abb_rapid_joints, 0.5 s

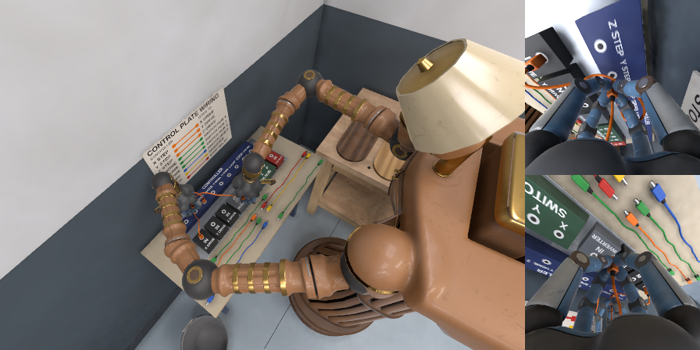R joints 21 91 -105 111 75 -69 12, 601 74 134, 16 12 -98, 13 98 15, 9, tips 0 -14 178, 15 0 178, 1 15 178, -14 0 177. L joints 37 80 -93 72 91 -82 -124, 797 221 102, -8 -16 -98, 92 36 -13, 9, tips 0 14 178, 14 -1 178, 0 -15 178, -15 1 177. Torso joints 391. Base. Camera 230 510 1221, 28 -46 -84, -86 -50 -1
T_ROB_R: MoveAbsJ [20.8,91.0,-104.5,111.2,75.1,-69.3,11.9], vmax, fine, tool0;
T_ROB_R: g_MoveTo 8.9;
T_ROB_R: Set_thumb [0.0,-13.9,177.6];
T_ROB_R: Set_index [14.8,-0.2,177.7];
T_ROB_R: Set_middle [0.7,14.6,177.9];
T_ROB_R: Set_ring [-14.0,0.4,177.1];
T_ROB_L: MoveAbsJ [37.0,79.7,-93.2,72.0,91.3,-81.8,-123.8], vmax, fine, tool0;
T_ROB_L: g_MoveTo 9.2;
T_ROB_L: Set_thumb [0.0,14.2,177.5];
T_ROB_L: Set_index [13.8,-1.2,178.2];
T_ROB_L: Set_middle [-0.3,-14.6,177.5];
T_ROB_L: Set_ring [-14.9,1.1,177.3];
Set_torso [391.1];
Set_base [0.0,0.0,0.0];

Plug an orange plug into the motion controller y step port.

T_ROB_R: MoveAbsJ [20.8,90.3,-105.1,111.0,74.2,-68.9,12.0], vmax, fine, tool0;
T_ROB_R: g_MoveTo 0.0;
T_ROB_R: Set_thumb [0.0,14.8,156.7];
T_ROB_R: Set_index [-26.7,-0.3,143.1];
T_ROB_R: Set_middle [0.3,-28.4,142.9];
T_ROB_R: Set_ring [25.9,0.2,144.2];
T_ROB_L: MoveAbsJ [37.0,79.4,-94.3,72.1,90.7,-80.5,-123.6], vmax, fine, tool0;
T_ROB_L: g_MoveTo 0.0;
T_ROB_L: Set_thumb [0.0,-14.4,155.9];
T_ROB_L: Set_index [-28.1,0.3,142.3];
T_ROB_L: Set_middle [0.2,26.3,143.6];
T_ROB_L: Set_ring [26.1,0.4,144.2];
Set_torso [393.9];
Set_base [0.2,-0.1,0.0];
